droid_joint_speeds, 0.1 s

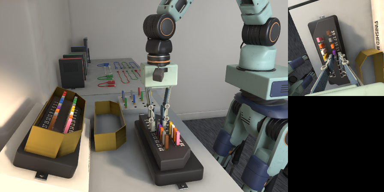R joints -24 38 -2 99 2 42 -68, 504 202 100, 1 1 -100, 100 -1 1, 20. Torso joints 426. Base. Camera 675 810 394, -20 -93 -31, -98 21 -1

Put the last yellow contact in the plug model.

[0.00, 0.00, 0.00, 0.00, 0.00, 0.00, 0.00, 0.86, 0.000, 0.000, 0.000, 0.00]
